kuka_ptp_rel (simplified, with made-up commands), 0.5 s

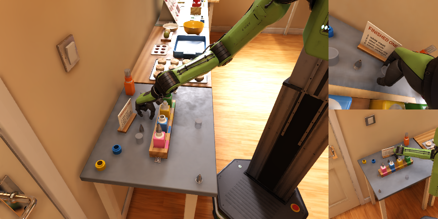R joints 1 34 88 -72 68, 447 -468 19, 0 0 -100, 45 -89 0, 20, tips 15 21 124, 15 69 126, 6 43 74, -10 40 66. Torso joints 803. Base. Camera 828 127 657, -48 -58 -65, -76 65 -2

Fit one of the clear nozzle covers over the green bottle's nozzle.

PTP_REL {A1 0.18, A2 -0.07, A3 -0.54, A4 0.23, A5 -0.36}
GRIP(0.0)
SET_thumb({thumb_x 1.1, thumb_y 10.4, thumb_z -2.7})
SET_index({index_x 2.2, index_y -13.7, index_z -3.6})
SET_middle({middle_x 0.1, middle_y -0.1, middle_z -2.3})
SET_ring({ring_x 0.0, ring_y 0.0, ring_z -2.1})
